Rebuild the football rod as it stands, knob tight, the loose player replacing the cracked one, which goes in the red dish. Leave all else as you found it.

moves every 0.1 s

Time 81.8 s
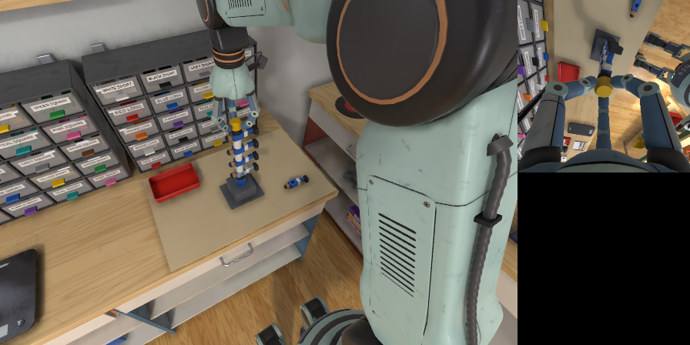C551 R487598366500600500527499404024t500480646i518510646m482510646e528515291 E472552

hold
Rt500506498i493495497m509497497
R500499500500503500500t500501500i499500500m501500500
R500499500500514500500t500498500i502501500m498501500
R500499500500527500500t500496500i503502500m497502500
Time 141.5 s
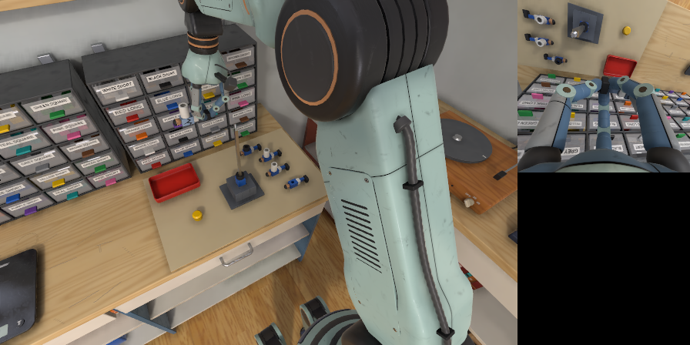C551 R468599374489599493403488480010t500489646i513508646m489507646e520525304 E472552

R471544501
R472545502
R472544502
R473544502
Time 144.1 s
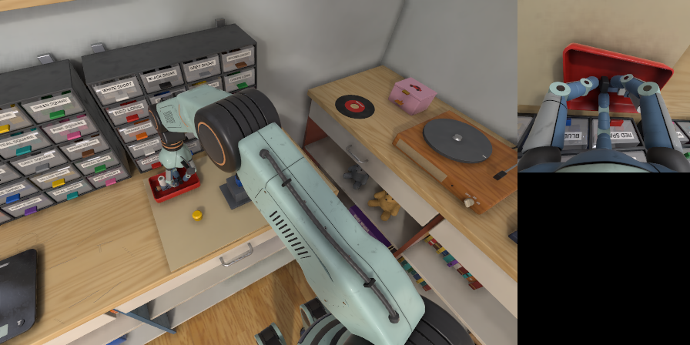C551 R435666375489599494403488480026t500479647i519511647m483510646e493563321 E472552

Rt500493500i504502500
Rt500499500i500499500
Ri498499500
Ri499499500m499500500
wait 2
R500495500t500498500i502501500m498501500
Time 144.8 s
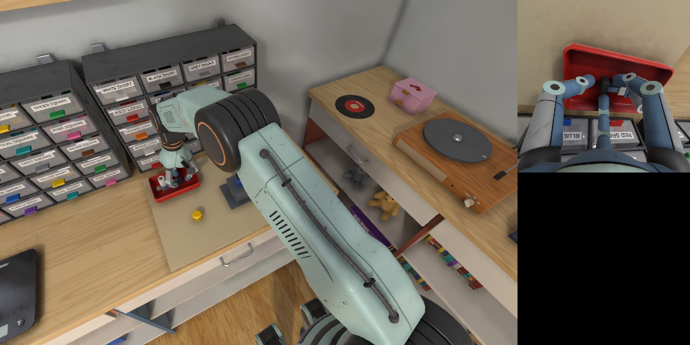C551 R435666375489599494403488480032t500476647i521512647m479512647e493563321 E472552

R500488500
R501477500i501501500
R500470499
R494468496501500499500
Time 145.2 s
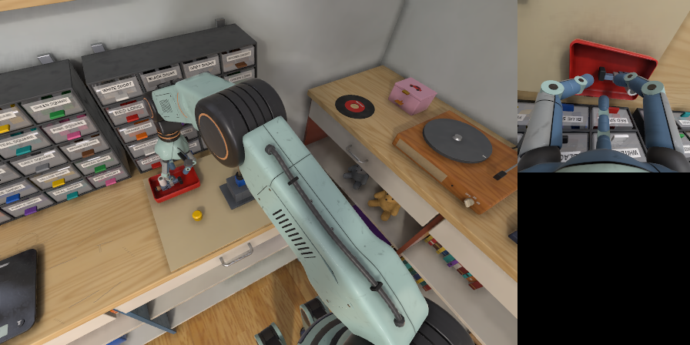C551 R435655375490599494403489479036t500474647i522513647m478513647e495558319 E472552

R487472493502500497500
R480478488503500494500
R475483485504500493500
R479489488503500495500
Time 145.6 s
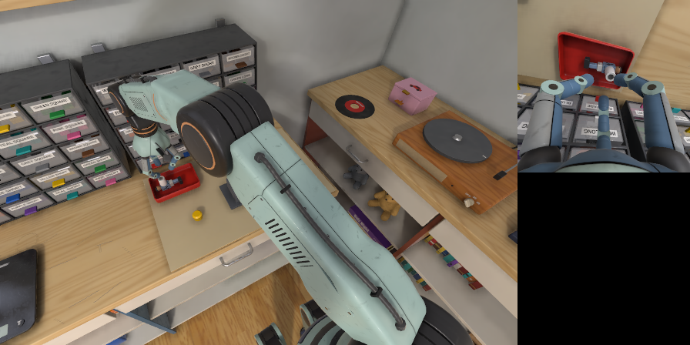C551 R426646370498600499402498479036t500474647i522513647m478513647e490557314 E472552

R487494493502500497500
R494497497501500498500
hold
hold
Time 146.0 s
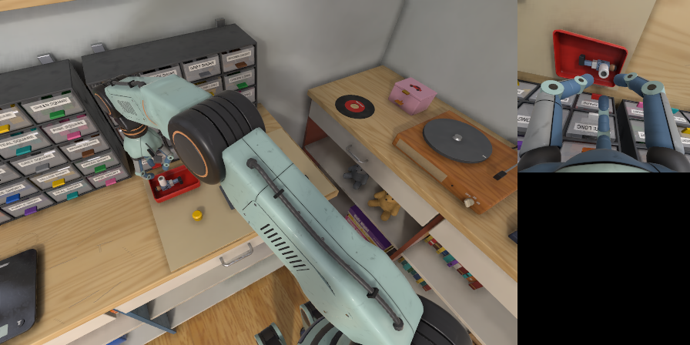C551 R424645369500600500402500479036t500474647i522513647m478513647e487559313 E472552

hold
R501504500
R500509500
R500517500
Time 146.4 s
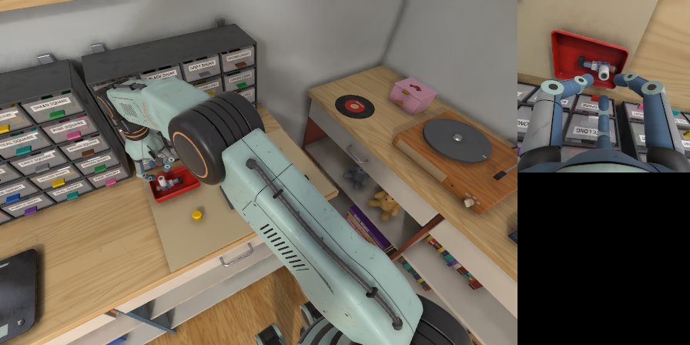C551 R424648369500600500402500479036t500474647i522513647m478513647e487559313 E472552

R499523500
R499524500
R500521500
R500515501
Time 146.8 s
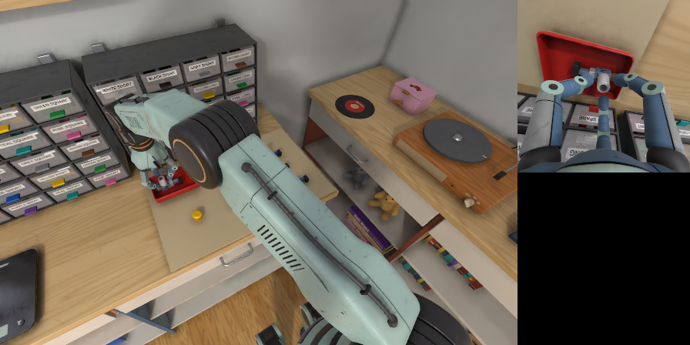C551 R424658368500600500402500479036t500474647i522513647m478513647e486564314 E472552

R500510500
R500505500
hold
R500500500
hold
Rt500505500i496497500m505497500
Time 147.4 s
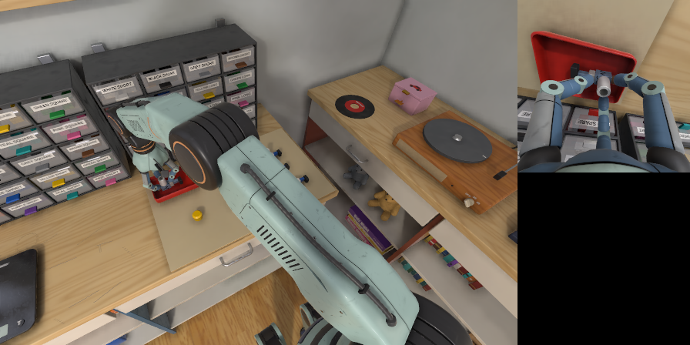C551 R424660369500600500402500479035t500474647i522513647m478513647e485565315 E472552

hold
Rt500505500i496497500
Rt500505500i495498500m505497500
Rt500505500i495498500m505497500
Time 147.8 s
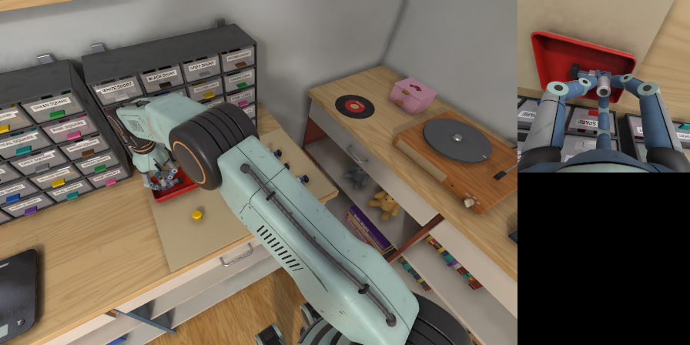C551 R424660369500600500402500479023t500481647i517510647m483509647e485565315 E472552

Rt500505500i495498500m505497500
Rt500505500i495497500m505497500
Rt500501499i498499499m502499499
Rt500504498i494496497m506496497
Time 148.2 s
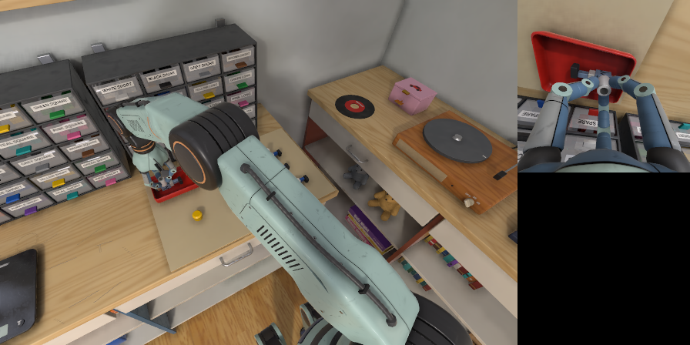C551 R424659369500600500402500479018t500483647i515509647m486508648e485565315 E472552

Rt500507496i490494494m510494494
Rt500508496m511494494
hold
Rm510495495
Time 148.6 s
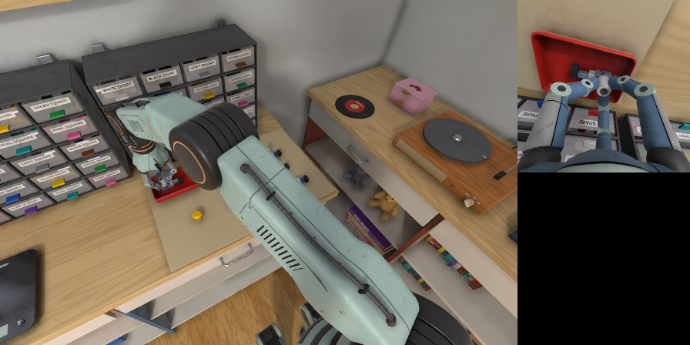C551 R424660369500600500402500479016t500484646i514508646m487508647e485565315 E472552

hold
Rt500507497
R500499500
R500495500
R500488500
R500479500
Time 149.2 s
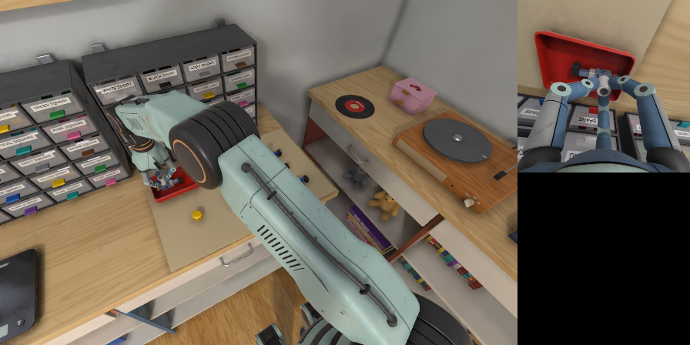C551 R424657369500600500402500479016t500484646i514508646m487508647e486564314 E472552

R501473499
R507475494
R515482488
R525490480
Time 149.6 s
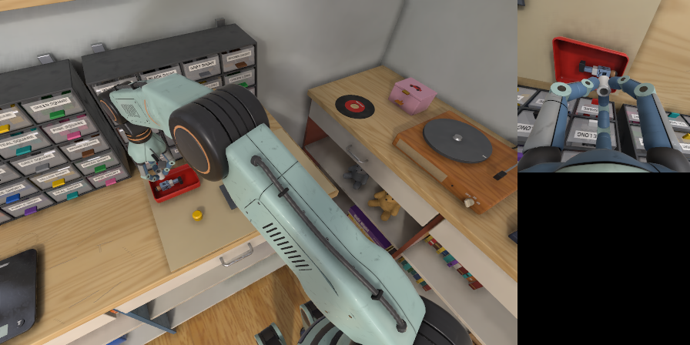C551 R427647366500600500402500479016t500484646i514508646m487508647e489554311 E472552

R534497473
R539499468
R540500467
R541500467
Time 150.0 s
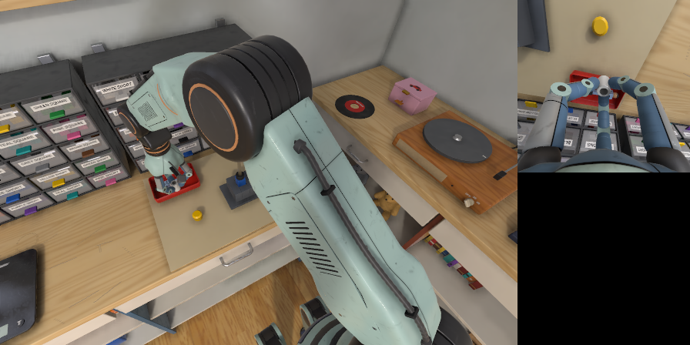C551 R443646353499600501402500479016t500484646i514508646m487508647e500536304 E472552

R541500467
R540501467
R541501467
R542500469
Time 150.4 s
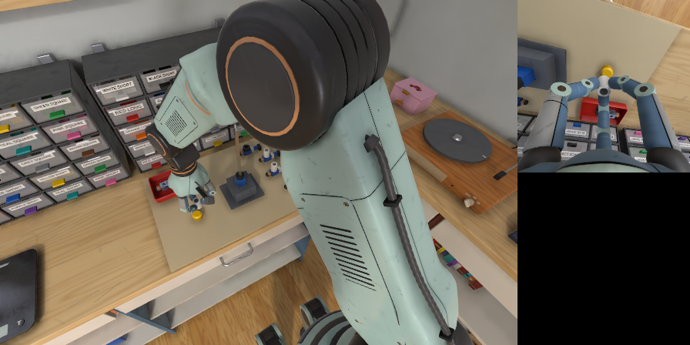C551 R461646338499600501402500479016t500484646i514508646m487508647e511524296 E472552

R544500473
R547501482
R550501491
R549500504
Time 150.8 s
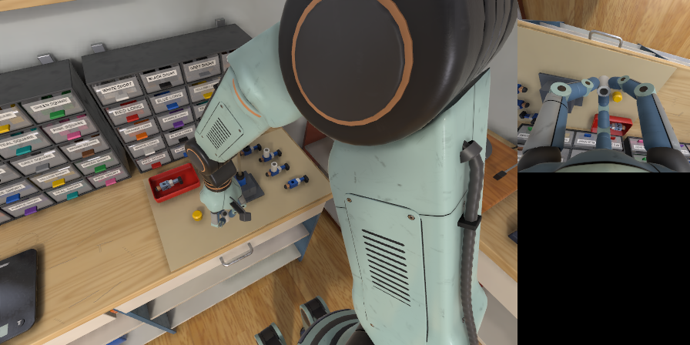C551 R482646330499600501402499479016t500484646i514508646m487508647e522516289 E472552

R549500514
R547500521
R547500524
R546500525
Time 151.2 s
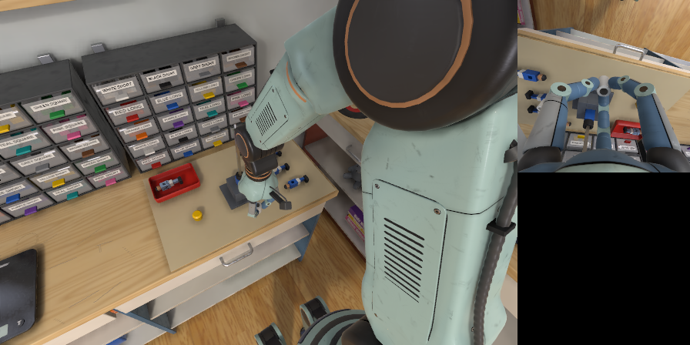C551 R503646338499600500402499479016t500484646i514508646m487508647e530514290 E472552

R545500526
R543500529
R540500534
R531501540
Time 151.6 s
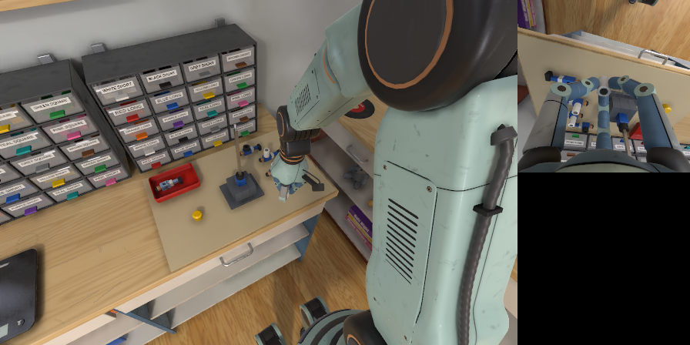C551 R522646350499600500402499479016t500484646i514508646m487508647e535516295 E472552

R522502544501500499500
R514503542
R508506536
R503515524
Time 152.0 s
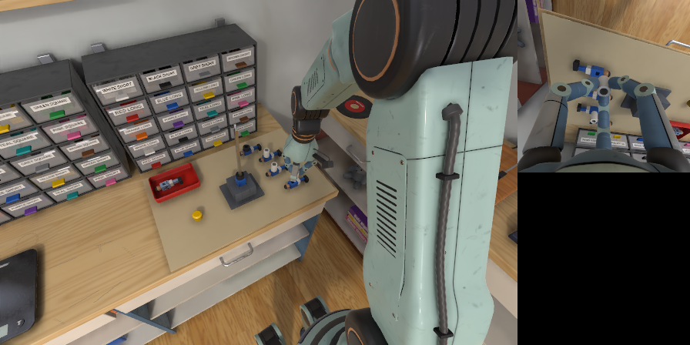C551 R530647368499600500402499479016t500484646i514508646m487508647e536522307 E472552

R501522513
R500520506
R500514502
R500507500
